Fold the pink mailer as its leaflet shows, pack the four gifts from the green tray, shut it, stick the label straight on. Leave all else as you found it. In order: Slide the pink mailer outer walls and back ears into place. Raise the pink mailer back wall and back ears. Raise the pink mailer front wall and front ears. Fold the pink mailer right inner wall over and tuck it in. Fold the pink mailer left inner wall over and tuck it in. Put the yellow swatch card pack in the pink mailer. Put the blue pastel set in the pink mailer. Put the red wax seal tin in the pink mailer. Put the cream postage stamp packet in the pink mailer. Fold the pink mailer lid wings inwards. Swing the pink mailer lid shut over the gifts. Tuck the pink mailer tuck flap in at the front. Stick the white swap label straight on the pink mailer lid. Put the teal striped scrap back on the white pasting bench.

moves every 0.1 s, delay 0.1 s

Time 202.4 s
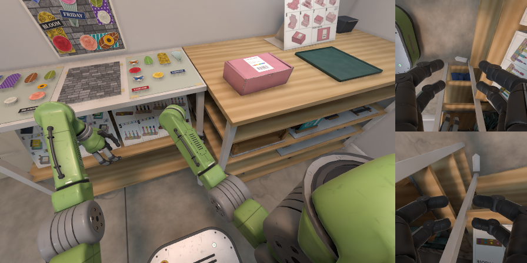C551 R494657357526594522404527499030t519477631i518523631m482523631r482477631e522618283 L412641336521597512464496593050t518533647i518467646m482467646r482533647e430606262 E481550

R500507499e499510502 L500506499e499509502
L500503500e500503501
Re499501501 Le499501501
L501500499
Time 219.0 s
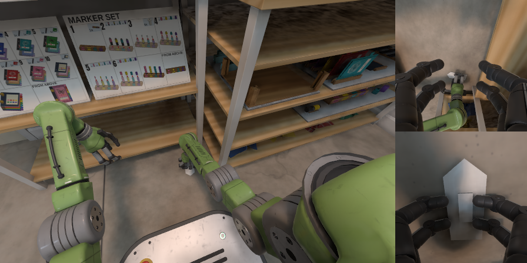C551 R489720363500600500401500488030t519477631i518523631m482523630r482477631e520629299 L412640336521597512464496593050t518533647i518467646m482467646r482533647e430605263 E481550

R499497498
R497498497
R496500496
R497501498
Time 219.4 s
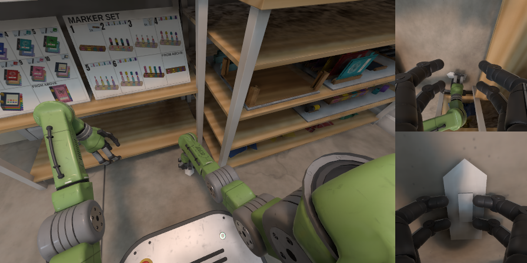C551 R488720362500600500401500488030t519477631i518523631m482523631r482477631e520629298 L412640336521597512464496593050t518533647i518467646m482467646r482533647e430605263 E481550

R499501499
R500501500
hold
hold
hold
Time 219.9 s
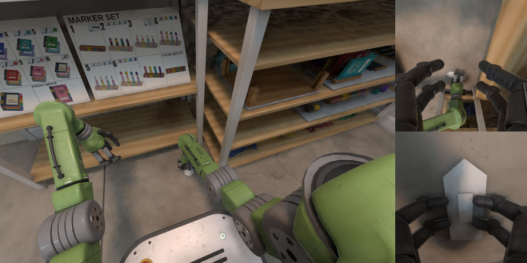C551 R487720362500600500401500488030t519477631i518523631m482523631r482477631e520629298 L412640336521597512464496593050t518533647i518467646m482467646r482533647e430605263 E481550

Rt500505500i500495500m500495500r500505500
hold
R500499499i500495500m500498500r500505500
Rt500504500i500499500m500501500r500505500
R500500500r500505500
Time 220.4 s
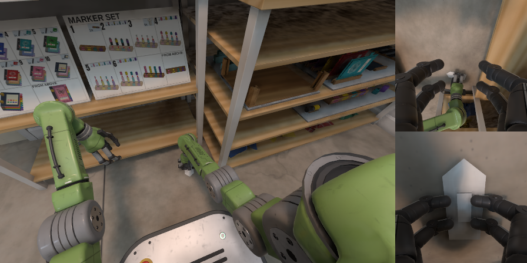C551 R487720362500600500401500488024t519480631i518520631m482520631r482482631e520629298 L412640336521597512464496593050t518533647i518467646m482467646r482533647e430605263 E481550

Rt500503499r500505500
Rt500504499r500505500
Rr500505500
Rt500504500r500505500
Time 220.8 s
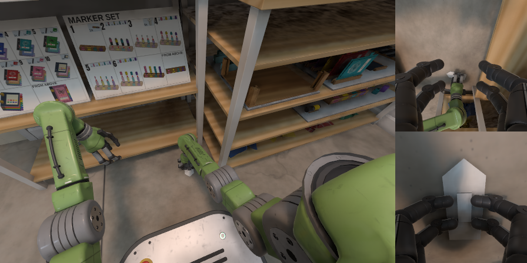C551 R487720362500600500401500488021t519483631i518520631m482522631r482487631e520629298 L412640336521597512464496593050t518533647i518467646m482467646r482533647e430605263 E481550

Rt500503500r500505500
Rt500503500r500500499
Rt500503500
Rt500503500r500499500
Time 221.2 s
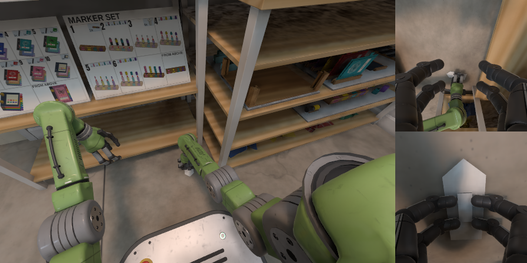C551 R487720362500600500401500488016t519488631i518521631m482522631r482491631e520629298 L412640336521597512464496593050t518533647i518467646m482467646r482533647e430605263 E481550

Rt500503500
Rt500498500m500499500
Rt500500498i500496498m500496498r500503498
Rt500501498i500493497m500494498r500505497
Rm500495498r500505497
Ri500496499
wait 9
R500498500
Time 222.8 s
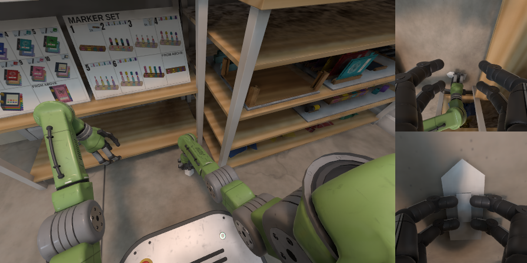C551 R487720362500600500401500488014t519489630i518519630m482520630r482490630e520629298 L412640336521597512464496593050t518533647i518467646m482467646r482533647e430605263 E481550

R500496500
R500493500
R500491500i500496498
R500490500
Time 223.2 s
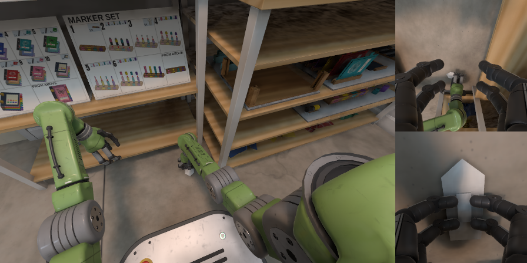C551 R487718362500600500401500488014t519489630i518519630m482520630r482490630e520629298 L412640336521597512464496593050t518533647i518467646m482467646r482533647e430605263 E481550

R500490499
R500490500
R500491500
R500494500
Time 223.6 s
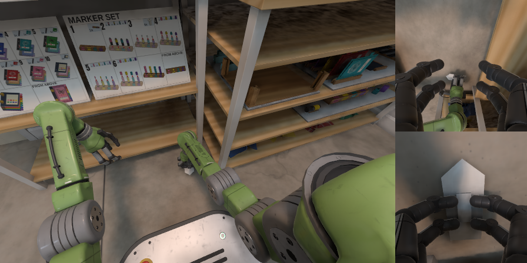C551 R487715362500600500401500488014t519489630i518519630m482520630r482490630e521629296 L412640336521597512464496593050t518533647i518467646m482467646r482533647e430605263 E481550

R500497500
hold
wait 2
Re499496502
hold
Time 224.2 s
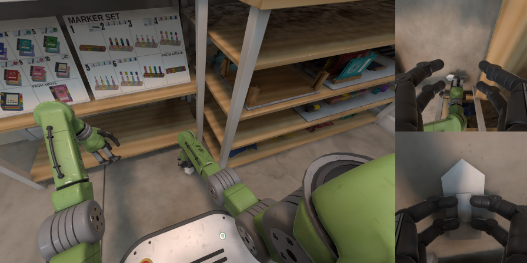C551 R487714362500600500401500488014t519489630i518519630m482520630r482490630e521629296 L412641336521597512464496593050t518533647i518467646m482467646r482533647e430605263 E481550

R498495499 L500500499500500498500t500504500i500496500m500496500r500504500
R492483495 L501503497500498491500t500509500i500491500m500490500r500509500
R484471492 L501505495500496485500t500512500i500488500m500487500r500512500
R480467488 L502508492500496481500
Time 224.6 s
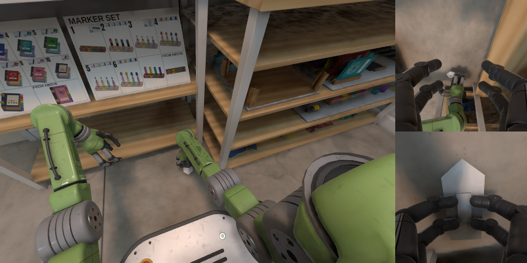C551 R485709360500600500401500488014t519489630i518519630m482520630r482490630e521628295 L413642335530595512462500592062t518539647i518462646m482461646r482538647e429605262 E481550

R479467484500498503500 L503511491501496480500
R479469482502494509500 L503512489501496479500
R480471481504490515500 L504514488500495478500
R481474480505488520500 L505515488500495478500i500499500r500501500
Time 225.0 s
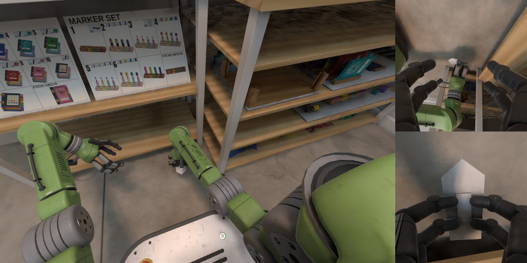C551 R476696354491600503402492482014t519489630i518519630m482520630r482490630e521626289 L415647331556582515458512590075t518545647i518455646m482454646r482545647e424605260 E481550

R482476479506486523500 L506516487500495478500
R482478480507485524500 L507516487501495478500
R482479480507484526500 L508518487501495477500
R483481480507484527500e511507486 L508517488500496477500e492517495
